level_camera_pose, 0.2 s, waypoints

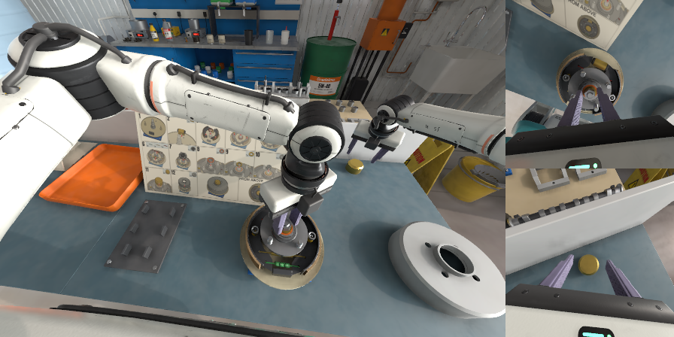R 435 456 499, 24 91 33, 81 0 -59, 80. L 79 383 179, 0 100 0, 89 0 45, 36. Base. Head 6 47. Camera 537, 0 73 68, 100 0 0
R609614375524591533581500441080 L520596295500600500589500545036 B500500500 E500500

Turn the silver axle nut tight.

L520596295500600500589500546036 E503498
